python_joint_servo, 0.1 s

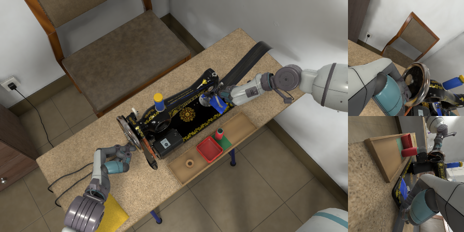R joints 63 86 -50 113 122 -24 -109, 669 -406 790, 70 1 -71, 2 100 3, 0, tips 21 46 153, 24 70 155, 9 55 92. L joints 71 54 -46 129 53 -45 104, 652 30 905, -1 -92 -38, -95 -12 30, 0, tips 30 -54 100, 27 -53 150, 8 -54 93. Torso joints 329. Base. Camera 324 61 1800, 35 -21 -91, -59 -81 -3
right.servo_j([1.108, 1.509, -0.873, 1.979, 2.133, -0.411, -1.903])
right.gripper.move(0.000)
right.move_thumb(0.021, 0.046, 0.153)
right.move_index(0.024, 0.070, 0.155)
right.move_middle(0.009, 0.055, 0.092)
left.servo_j([1.231, 0.938, -0.798, 2.244, 0.929, -0.787, 1.817])
left.gripper.move(0.000)
left.move_thumb(0.030, -0.054, 0.100)
left.move_index(0.027, -0.053, 0.150)
left.move_middle(0.008, -0.054, 0.093)
torso.move(0.329)
base.move(0.000, 0.000, 0.000)

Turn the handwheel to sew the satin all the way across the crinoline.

right.servo_j([1.105, 1.507, -0.874, 1.974, 2.139, -0.414, -1.910])
right.move_index(0.024, 0.070, 0.156)
right.move_middle(0.009, 0.055, 0.093)
left.servo_j([1.340, 0.896, -0.797, 2.199, 1.019, -0.851, 1.790])
left.move_thumb(0.030, -0.055, 0.099)
left.move_index(0.027, -0.053, 0.151)
